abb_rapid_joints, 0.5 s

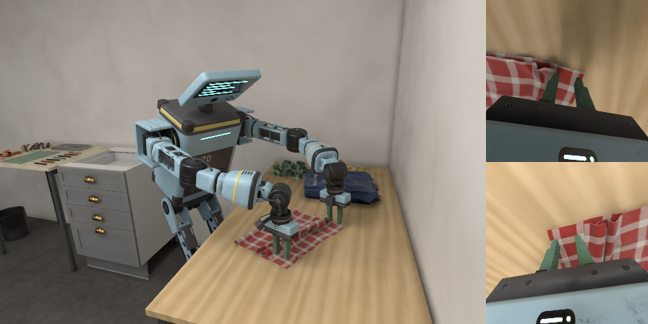R joints 104 11 -94 43 87 -79 -57, 656 -145 854, 2 0 -100, -100 0 -2, 30. L joints 106 14 -99 43 92 -76 -60, 663 182 851, 2 1 -100, 100 1 2, 30. Torso joints 437. Base. Camera 1231 -832 1448, -70 65 -29, 69 72 -5
T_ROB_R: MoveAbsJ [104.3,10.8,-93.9,43.4,87.5,-78.8,-56.9], vmax, fine, tool0;
T_ROB_R: g_MoveTo 30.3;
T_ROB_L: MoveAbsJ [105.9,13.6,-99.2,42.8,92.0,-76.5,-60.0], vmax, fine, tool0;
T_ROB_L: g_MoveTo 30.2;
Set_torso [436.7];
Set_base [0.0,0.0,0.0];

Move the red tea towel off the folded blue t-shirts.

T_ROB_R: MoveAbsJ [103.7,5.8,-93.1,32.2,88.1,-79.2,-63.2], vmax, fine, tool0;
T_ROB_L: MoveAbsJ [105.3,11.1,-98.6,37.1,92.6,-77.1,-63.4], vmax, fine, tool0;
Set_base [0.1,0.0,0.0];
